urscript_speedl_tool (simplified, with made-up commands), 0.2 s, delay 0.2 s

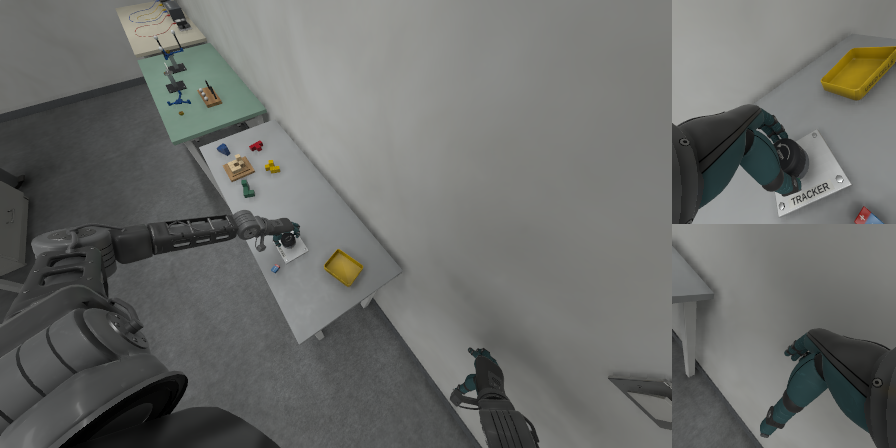R 366 753 -28, -1 100 0, 60 1 80, 96, tips 15 -12 123, 21 106 124, 4 106 125, -13 107 122. L -195 805 414, -1 100 0, -80 -1 -60, 63, tips 15 -8 125, 23 -85 125, 6 -86 126, -10 -41 66. Base. Head 37 59. Camera 875, 0 86 52, 100 0 0

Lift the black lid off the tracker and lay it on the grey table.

right: speedl(in_tool([0.000, 0.000, 0.000, 0.00, 0.00, 0.00]), a=5)
right: rq_move(0)
right: set_thumb([0.000, 0.000, 0.000])
right: set_index([0.000, 0.000, 0.000])
right: set_middle([0.000, 0.000, 0.000])
right: set_ring([0.000, 0.000, 0.000])
left: speedl(in_tool([-0.004, -0.002, -0.001, 0.02, 0.04, 0.77]), a=5)
left: rq_move(88)
left: set_thumb([0.000, 0.000, 0.000])
left: set_index([0.000, 0.000, 0.000])
left: set_middle([0.000, 0.000, 0.000])
left: set_ring([0.000, 0.000, 0.000])
set_base([0.000, 0.000, 0.00])
set_head([0.00, 0.00])
